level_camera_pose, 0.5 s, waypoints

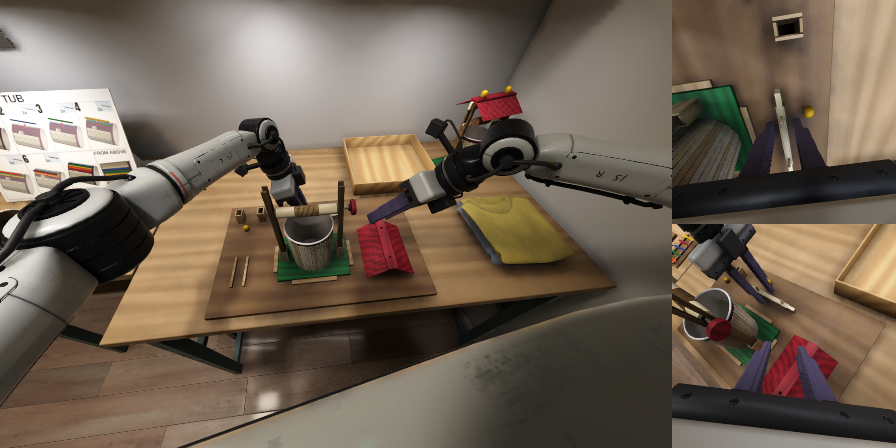R 104 385 345, -53 82 24, 77 33 55, 42. L -83 479 426, 27 96 2, -11 1 99, 31. Base. Head -16 50. Camera 510, 0 77 64, 100 0 0
R526596336447582524577533555042 L479620356527596502489501599031 B500500500 E500500

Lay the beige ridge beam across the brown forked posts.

L479620356526596502489501599000 E501500
